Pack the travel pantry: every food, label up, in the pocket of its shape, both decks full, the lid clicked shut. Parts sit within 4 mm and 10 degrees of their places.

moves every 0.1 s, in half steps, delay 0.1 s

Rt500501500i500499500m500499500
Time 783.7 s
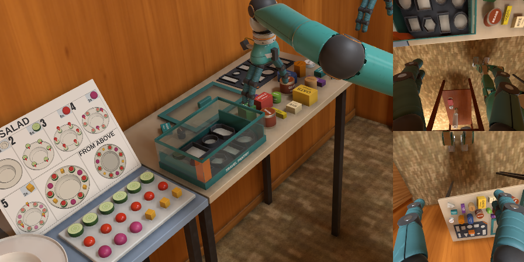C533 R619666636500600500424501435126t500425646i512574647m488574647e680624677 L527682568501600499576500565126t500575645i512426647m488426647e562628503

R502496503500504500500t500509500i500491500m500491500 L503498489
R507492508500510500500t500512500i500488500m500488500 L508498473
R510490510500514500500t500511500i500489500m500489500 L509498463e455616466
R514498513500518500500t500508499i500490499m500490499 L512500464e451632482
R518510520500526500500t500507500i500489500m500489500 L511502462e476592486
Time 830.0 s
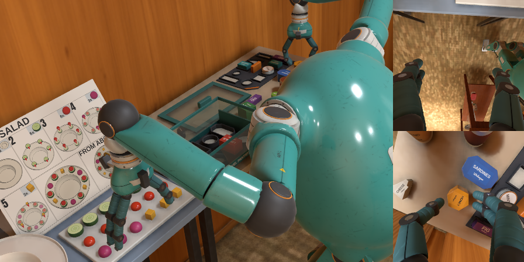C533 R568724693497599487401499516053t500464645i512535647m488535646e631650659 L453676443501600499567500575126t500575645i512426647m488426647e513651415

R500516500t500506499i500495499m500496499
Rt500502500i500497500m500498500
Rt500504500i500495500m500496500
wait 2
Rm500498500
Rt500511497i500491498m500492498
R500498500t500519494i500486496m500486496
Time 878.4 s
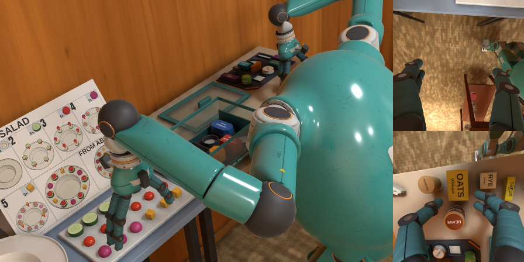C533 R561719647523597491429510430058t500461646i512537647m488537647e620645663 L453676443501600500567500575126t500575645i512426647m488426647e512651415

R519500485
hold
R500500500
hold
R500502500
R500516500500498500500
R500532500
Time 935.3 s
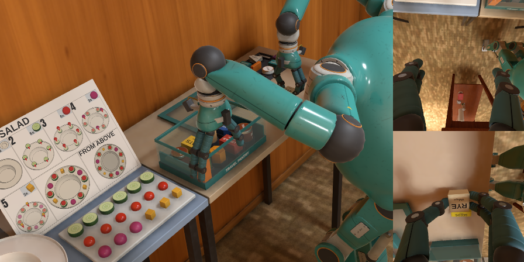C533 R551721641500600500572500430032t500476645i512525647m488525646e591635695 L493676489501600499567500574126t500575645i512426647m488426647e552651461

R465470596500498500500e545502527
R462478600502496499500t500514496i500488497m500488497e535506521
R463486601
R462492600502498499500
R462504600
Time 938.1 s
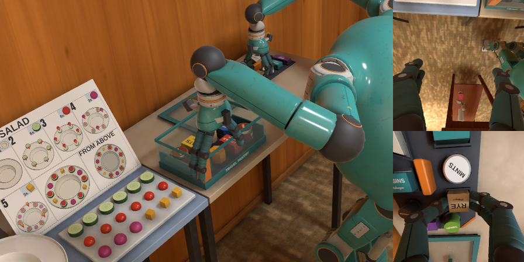C533 R530732691501600500574499433038t500472646i512527647m488527647e600650706 L493676489501600499567500574126t500575645i512426647m488426647e552651461

Rt500498500
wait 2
R500484500e501486497
R499466503t500496500i500504500m500504500e502478496
R498452522502500499500t500491500i500509500m500509500e508476498
R498448545503500498500t500491500m500509500e508478498
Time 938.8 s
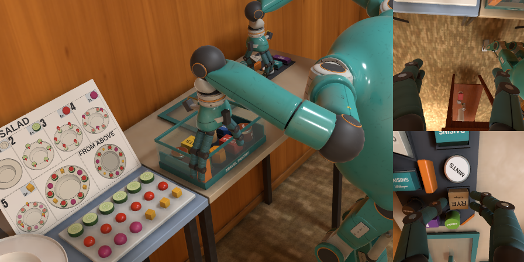C533 R530728691501600500574499433043t500469646i512530647m488530647e600648705 L493676489501600499567500574126t500575645i512426647m488426647e552651461

R498456565505502497500
R498470577508502498500
R499486583508502498500
R498494586508502498500
R498508582507502496500
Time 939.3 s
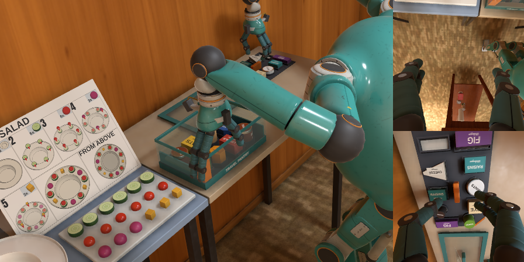C533 R530718709503600505573501432060t500461646i512538647m488538647e602645705 L493676488501600499567500574126t500575645i512426647m488426647e552651461

R497520573507502496500
R498528549506502499500
R499530526e492512498
R499518510
hold
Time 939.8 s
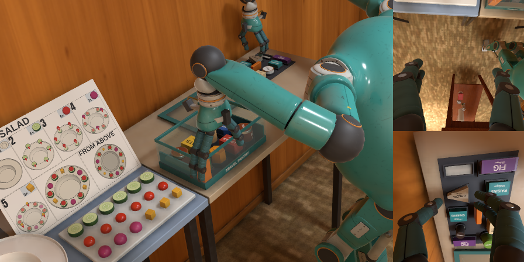C533 R529723725505599509572503431060t500461646i512538647m488538647e598651705 L493676489501600499567500574126t500575645i512426647m488426647e552651461

hold
hold
R500512500503498501500
R500524500501496502500
R502528499500496500500
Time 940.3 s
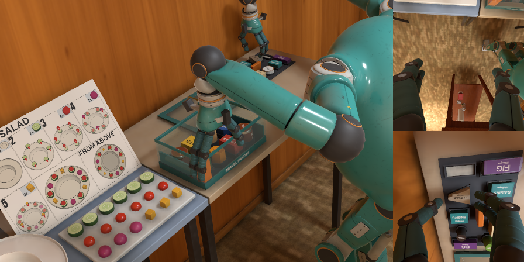C533 R529725726504599511573504432060t500461646i512538647m488538647e598651705 L493676489501600499567500574126t500575645i512426647m488426647e552651461

R499524498t500504500i500496500m500496500
R499520498t500505500i500495500m500495500
R500514500t500505500
R500506500t500505500i500495500m500495500
R500502500t500505500i500495500m500495500
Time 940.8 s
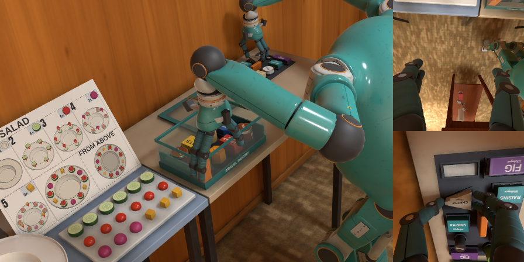C533 R529731726504599511574504433052t500465646i512534647m488534647e598654706 L493676489501600499567500574126t500575645i512426647m488426647e552651461

Rt500505500i500495500m500495500
Rt500504499i500497500m500497500
Rt500512497i500492498m500492498
Rt500519494i500486496m500486496
R500498500t500517495i500487497m500487497
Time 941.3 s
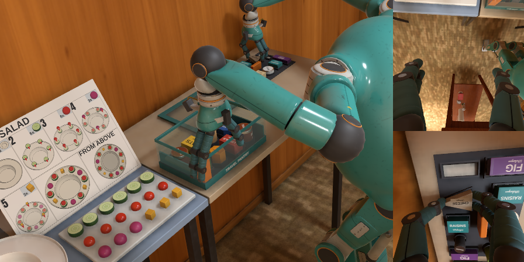C533 R529731726504599511574504433045t500468645i512531647m488531647e598655706 L493676489501600499567500574126t500575645i512426647m488426647e552651461

R500482500i500487497m500487497
R500468500497500502500t500516496
R499476503488500507500m500488498
R501494506479500512500i500488498
R503506505479502512500t500515497m500489498
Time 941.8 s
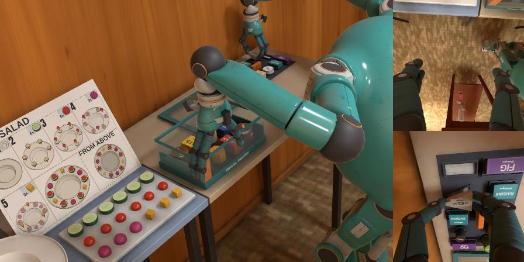C533 R529727726501600504574502433044t500469645i512531646m488531646e599653706 L493676488501600500567500574126t500575645i512426647m488426647e552651461

R502508503486502508500
R499504503493500504500t500514497
hold
Rt500513497i500489498m500490498
hold
R500502500t500512497i500490498
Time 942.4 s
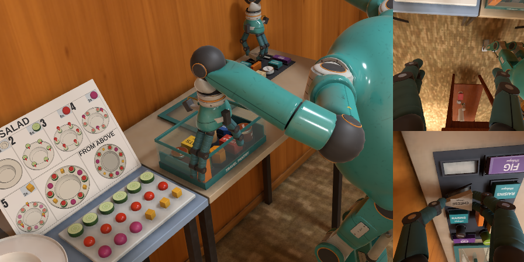C533 R529728726496600495574500432045t500469646i512531647m488531646e602656708 L493676488501600499567500574126t500575645i512426647m488426647e552651461

R500504500
R500508500502502499500
R500510500
R499510498
R500510500e497500499
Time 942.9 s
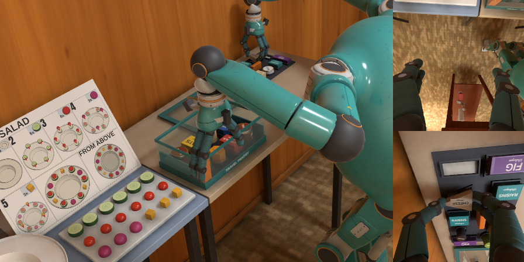C533 R529730726496600496573500432045t500469645i512531647m488531646e602657708 L493676489501600499567500574126t500575645i512426647m488426647e552651461

R500510500m500491498e497500499
R500508500t500506499i500495499m500496499e497500499
Rt500499500i500501500m500501500
R500502500t500498500i500502500m500502500
Rt500497500i500503500m500503500
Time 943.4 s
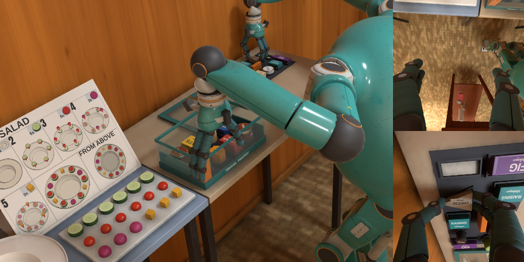C533 R529732726496600496573500432047t500467646i512532647m488532646e601657708 L493676488501600499567500574126t500575645i512426647m488426647e552651461

Rt500497500i500504500m500504500
Rm500503500
Rt500498500m500501500
Ri500501500
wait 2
R500480500
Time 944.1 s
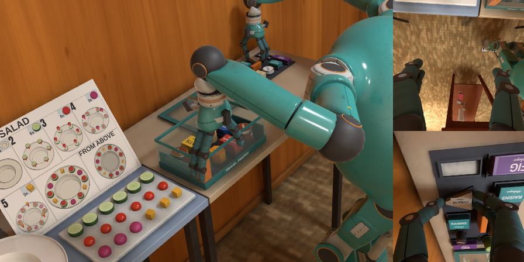C533 R529732726496600496573500432054t500464646i512536647m488535646e601657708 L493676489501600499567500574126t500575645i512426647m488426647e552651461

R500460496500502500500t500504500i500496500m500496500
R501446474500512500500t500512500i500488500m500488500
R505442451499524498500t500512500i500488500m500488500
R504450438499530498500t500503500i500498500m500498500
R505466431499534498500t500510497i500493498m500493498e514462497
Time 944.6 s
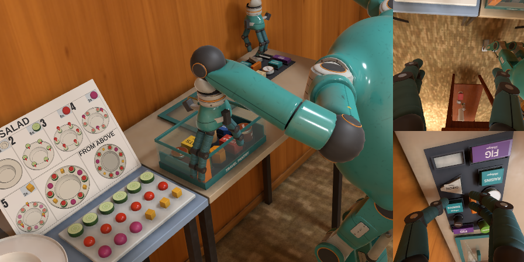C533 R529720719496600496564500423034t500474646i512526647m488525647e604651708 L493676489501600499567500574126t500575645i512426647m488426647e552651461

R506478425499534498500t500503500i500498500m500498500e510462494
R506484425499534498500t500510497i500492498m500492498
R506488425496536498500t500498501i500499501m500499501
R507492427496536498500t500503500i500497500m500498500
R504496426497536499500t500496502i500501501m500502501
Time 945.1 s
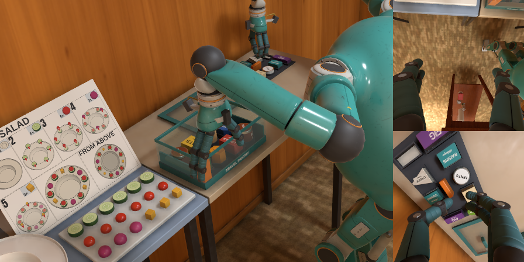C533 R532715698497600497535498406025t500480644i512522646m488521646e607642707 L493676488501600499567500574126t500575645i512426647m488426647e552651461

R504498426499536498500e491478489
R506500425499536498500e490476487
R506500425497534499500e488478486
R506500425497534499500t500499500
R507506427496536498500
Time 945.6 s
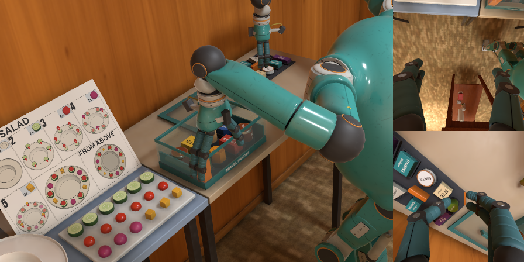C533 R533714678497600497502497400028t500477646i512522646m488522646e604636703 L493676488501600499567500574126t500575645i512426647m488426647e552651461

R504506426497536499500
R506506425497536499500
R506508425497536499500e475480475
R507510427497534499500e470478471
R506510425497534499500
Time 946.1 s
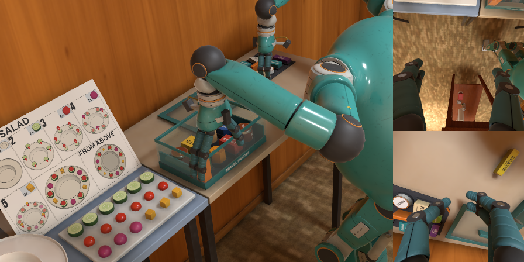C533 R536717658496600497469496405029t500476646i512522646m488522646e597632698 L493676489501600499567500574126t500575645i512426647m488426647e552651461

R506512425496536500500
R506514425497536502500
R507518427497536499500
R508522429497534499500e458486455
R507524434498532501500
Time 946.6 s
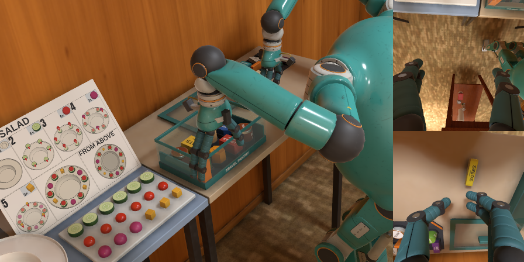C533 R538721637495600496439494421029t500476646i512522646m488522646e587628689 L493676488501600499567500574126t500575645i512426647m488426647e552651461

R504526447498524501500
R504526466497516499500
R501516486
hold
hold
